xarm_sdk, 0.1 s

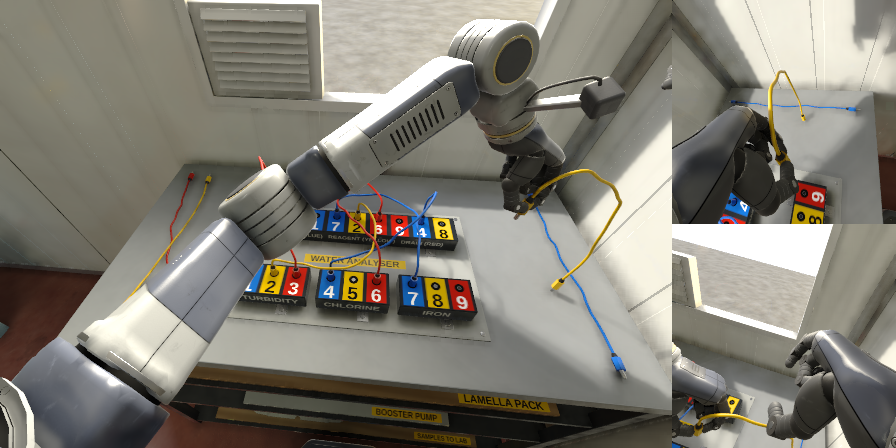R 486 -358 1227, 23 45 -86, 97 -4 24, 29, tips 15 17 115, 16 79 115, 6 43 72, -10 40 63, -21 39 58. L 457 -245 1070, -33 -8 -94, -54 83 12, 2, tips 19 -34 107, 19 -57 109, 6 -44 69, -10 -40 61, -21 -39 55. Base. Camera 113 5 1387, 68 6 -73, 9 -100 0
right.set_servo_cartesian([485.7, -357.7, 1227.4, 164.4, -26.5, 94.8])
right.set_gripper_position(261)
right.move_thumb(15.2, 16.6, 114.7)
right.move_index(15.6, 78.7, 115.4)
right.move_middle(6.0, 43.4, 71.9)
right.move_ring(-9.8, 40.0, 63.0)
right.move_little(-21.3, 39.3, 57.7)
left.set_servo_cartesian([456.5, -244.6, 1070.3, 172.7, -18.5, -144.6])
left.set_gripper_position(15)
left.move_thumb(18.9, -33.8, 106.9)
left.move_index(18.6, -56.9, 108.7)
left.move_middle(6.3, -44.0, 69.2)
left.move_ring(-9.6, -40.0, 60.9)
left.move_little(-20.5, -39.0, 55.0)
base.move(0.0, 0.0, 0.0)

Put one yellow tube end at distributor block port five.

right.set_servo_cartesian([485.6, -393.4, 1208.3, 166.1, -26.0, 95.0])
right.set_gripper_position(345)
right.move_thumb(14.2, 9.6, 114.7)
right.move_index(15.4, 84.2, 115.4)
right.move_middle(6.5, 43.7, 74.7)
right.move_ring(-10.4, 39.8, 64.9)
right.move_little(-21.3, 39.3, 59.7)
left.set_servo_cartesian([434.7, -256.0, 1106.6, 174.2, -18.9, -140.1])
left.set_gripper_position(0)
left.move_thumb(20.9, -59.0, 88.5)
left.move_index(24.5, -31.5, 88.1)
left.move_middle(6.3, -44.0, 66.2)
left.move_ring(-9.6, -40.0, 57.9)
left.move_little(-20.5, -39.0, 53.0)
base.move(-0.1, -0.2, 0.0)
